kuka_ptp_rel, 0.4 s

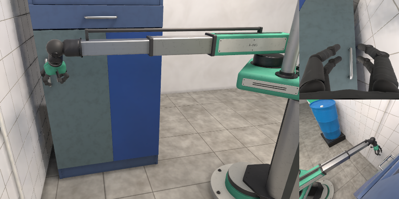R joints -43 268 268 -40 -78 -16, 939 613 776, 58 -32 -75, 46 89 -2, 42, tips 18 -29 147, 18 29 146, -18 29 146, -18 -29 146. Torso joints 631. Camera -34 1326 1156, 47 -79 -40, -86 -51 1

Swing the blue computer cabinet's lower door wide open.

PTP_REL {A1 2.23, A2 15.9, A3 15.8, A4 -2.67, A5 1.52, A6 0.86}
GRIP(42.4)
